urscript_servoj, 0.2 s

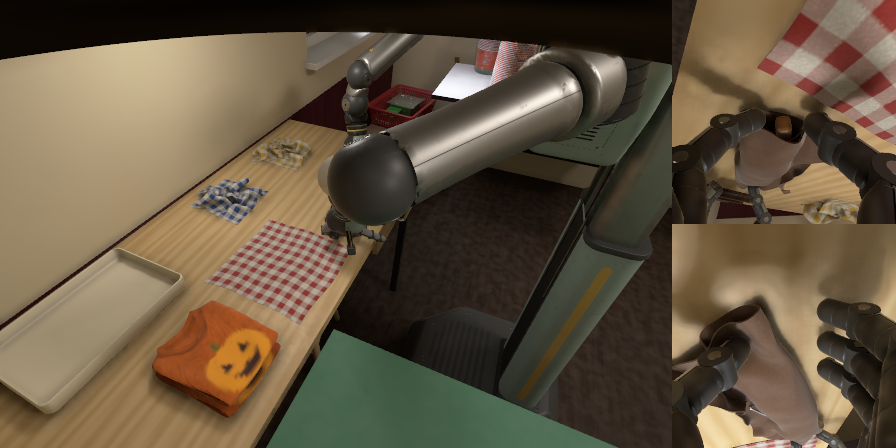R joints 88 20 -122 81 -50 21 -31, 510 -71 807, -22 25 -94, -97 -11 20, 45, tips 0 -32 145, 23 30 147, 0 30 147, -23 31 147. L joints 78 57 -115 113 -32 -11 -16, 457 168 802, 18 -42 -89, 88 47 -4, 25, tips 0 23 145, 23 -99 132, 0 -20 147, -23 -103 129. Torso joints 765. Base. Camera 173 842 1446, 32 -70 -64, -91 -42 1
servoj([1.5377, 0.3491, -2.1222, 1.4122, -0.8804, 0.3678, -0.5417]) # right
rq_move(164) # right
set_thumb([0.000, -0.032, 0.145]) # right
set_index([0.023, 0.030, 0.147]) # right
set_middle([0.000, 0.030, 0.147]) # right
set_ring([-0.023, 0.031, 0.147]) # right
servoj([1.3568, 0.9885, -2.0078, 1.9764, -0.5637, -0.1963, -0.2748]) # left
rq_move(204) # left
set_thumb([0.000, 0.023, 0.145]) # left
set_index([0.023, -0.099, 0.132]) # left
set_middle([0.000, -0.020, 0.147]) # left
set_ring([-0.023, -0.103, 0.129]) # left
set_torso([0.765])
set_base([0.000, 0.000, 0.0000])

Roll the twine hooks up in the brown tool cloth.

servoj([1.5352, 0.3453, -2.1231, 1.4061, -0.8815, 0.3739, -0.5434]) # right
rq_move(161) # right
set_thumb([0.000, -0.034, 0.145]) # right
set_ring([-0.023, 0.030, 0.147]) # right
servoj([1.3490, 0.9821, -2.0046, 1.9757, -0.5587, -0.2099, -0.2576]) # left
rq_move(216) # left
set_thumb([0.000, 0.021, 0.145]) # left
set_index([0.023, -0.103, 0.129]) # left
set_middle([0.000, -0.018, 0.147]) # left
set_ring([-0.023, -0.103, 0.130]) # left
set_base([0.000, 0.000, 0.0001])
